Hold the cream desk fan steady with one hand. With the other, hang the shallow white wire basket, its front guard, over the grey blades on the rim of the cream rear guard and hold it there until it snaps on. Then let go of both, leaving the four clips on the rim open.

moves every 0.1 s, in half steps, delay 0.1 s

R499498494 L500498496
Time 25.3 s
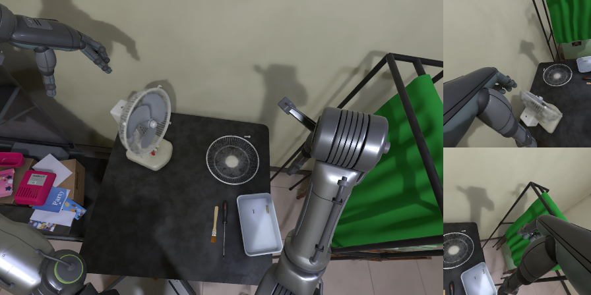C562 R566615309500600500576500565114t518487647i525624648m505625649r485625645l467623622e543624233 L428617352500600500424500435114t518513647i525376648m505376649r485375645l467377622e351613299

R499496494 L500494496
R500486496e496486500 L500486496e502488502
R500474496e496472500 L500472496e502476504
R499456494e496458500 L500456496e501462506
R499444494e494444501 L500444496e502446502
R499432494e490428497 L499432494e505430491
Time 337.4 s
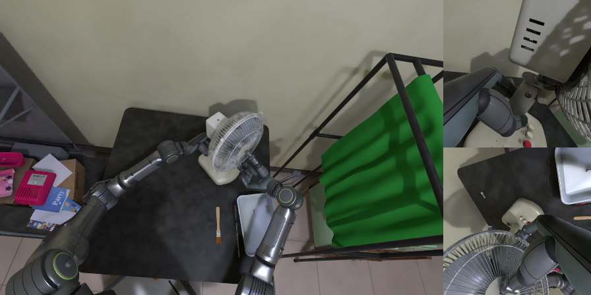C562 R549716348436492576495600506106t517493648i528615651m508619649r488548574l474547567e549711228 L527745371585549479476501403035t519471647i528420649m508416649r488449567l474450561e407748311

Ri500502499
hold
R498496498
hold
R498498498
R498500498
R500502498
R500502496
R500502496
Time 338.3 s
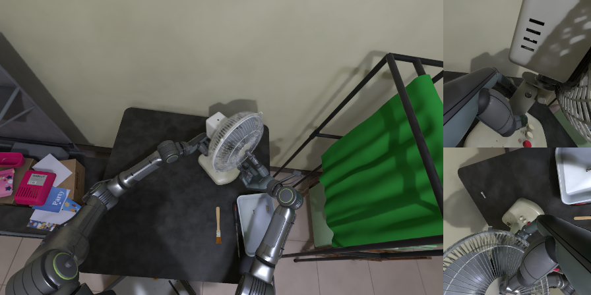C562 R550716348436492576495600506105t518493648i528614651m508618649r488549572l475548565e549711229 L527745371585549479476501403035t519471647i528420649m508416649r488449567l474450561e407747311

R498502496
hold
R498500498m500499500
hold
R498496498
hold
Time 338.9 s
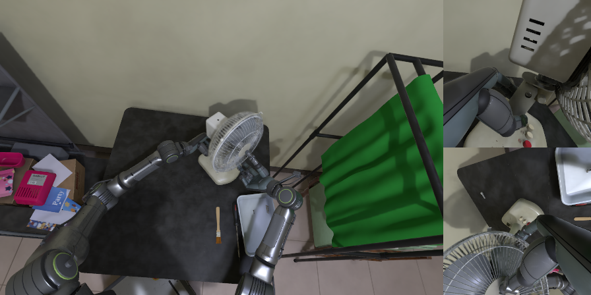C562 R550717348436492576495600507104t518494648i528613652m508618649r488549572l475548565e549711228 L527745371585549479476501403035t519471647i528420649m508416649r488449567l474450561e407747311

R498494498
R498492498
R498490498
R498488498t500503501
R498488498
R498488498
R496488498
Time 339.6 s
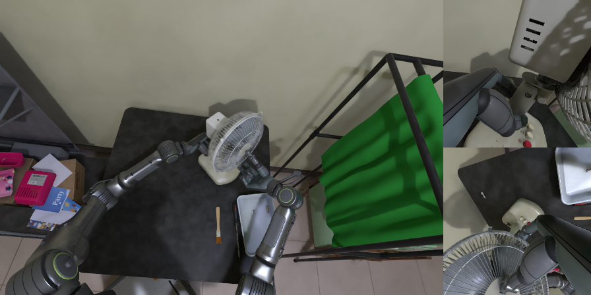C562 R550716348436492576495600506103t518495649i528614651m508618649r488549572l475548565e549711229 L527745371585549479476501403035t519471647i528420649m508416649r488449567l474450561e407747311

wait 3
R498494498
hold
R498496498
R498498498
R498500498
R498502498
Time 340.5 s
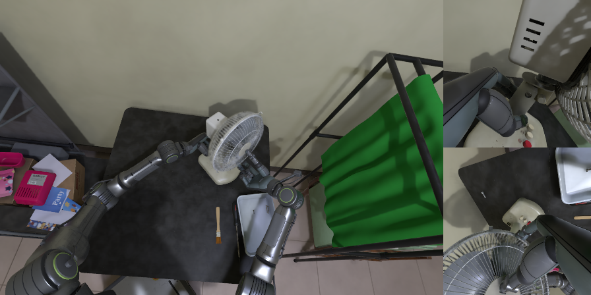C562 R550715349436492576495600506103t517495649i528614651m508618649r488549572l475548565e549710229 L527745371585549479476501403035t519471647i528420649m508416649r488449567l474450561e407747311

R498502498
R498502498
R498502496
hold
hold
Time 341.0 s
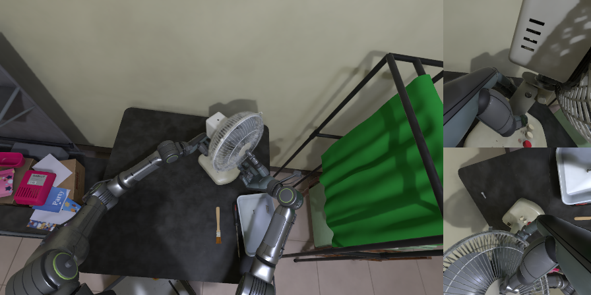C562 R550716349436491576495600507104t517494648i527612652m508618649r488549572l475548565e549710229 L527745371585549479476501403035t519471647i528420649m508416649r488449567l474450561e407747311

R498498498
hold
R498496498
R498494498
R498492498
R498490498
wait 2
